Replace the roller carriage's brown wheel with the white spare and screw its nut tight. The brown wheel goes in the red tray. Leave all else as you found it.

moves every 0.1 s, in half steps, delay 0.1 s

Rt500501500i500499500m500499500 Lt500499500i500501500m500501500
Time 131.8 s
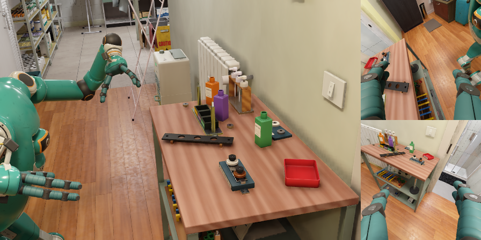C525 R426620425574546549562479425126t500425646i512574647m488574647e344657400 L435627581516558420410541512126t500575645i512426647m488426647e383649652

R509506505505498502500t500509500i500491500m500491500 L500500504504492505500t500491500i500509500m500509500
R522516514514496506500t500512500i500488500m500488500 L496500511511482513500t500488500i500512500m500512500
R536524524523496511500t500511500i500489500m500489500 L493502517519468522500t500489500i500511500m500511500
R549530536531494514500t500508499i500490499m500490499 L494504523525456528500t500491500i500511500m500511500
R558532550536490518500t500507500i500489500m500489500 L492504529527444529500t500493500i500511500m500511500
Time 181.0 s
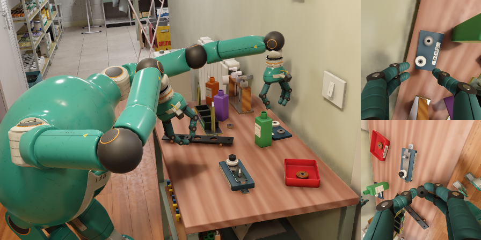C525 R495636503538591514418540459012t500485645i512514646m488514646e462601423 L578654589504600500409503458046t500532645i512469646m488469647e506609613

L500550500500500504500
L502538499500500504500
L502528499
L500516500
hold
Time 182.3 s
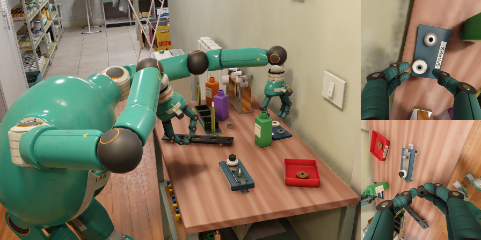C525 R495636503538591514418540459012t500485645i512514646m488514646e462601423 L578666590500600500409500458045t500531645i512469646m488470647e507615612

L501522502500500500500t500492499i500507499m500507499
L501512502t500502501i500499501m500498501
hold
hold
Lt500496500i500504500m500505500
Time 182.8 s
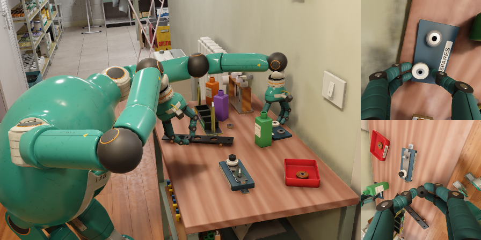C525 R495636503538591514418540459012t500485645i512514646m488514646e462601423 L578670590500600500409500458040t500529646i512472647m488472647e507616612

hold
Lt500495500i500506500
Lt500495500i500505500m500506500
Lt500500499i500505500m500501500
Lt500501500i500506500
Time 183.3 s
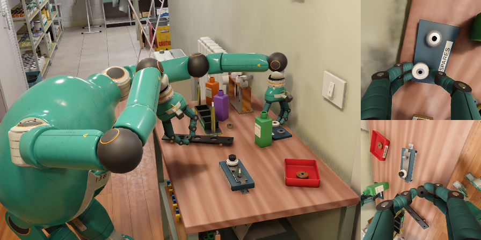C525 R495636503538591514418540459012t500485645i512514646m488514646e462601423 L578670590500600500409499458031t500525646i512477647m488476647e507616612

Lt500493498i500504499m500506498
Lt500485496i500507497m500511497
Lm500510497
Li500507497
Li500509497m500511497
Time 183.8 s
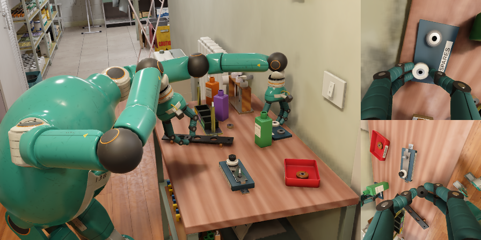C525 R495636503538591514418540459012t500485645i512514646m488514646e462601423 L578670590500600500409500458028t500523645i512479646m488477647e507616612

hold
Lt500487496
L500498500
L500484500t500486495i500510497m500512496
L500466500
L500448500
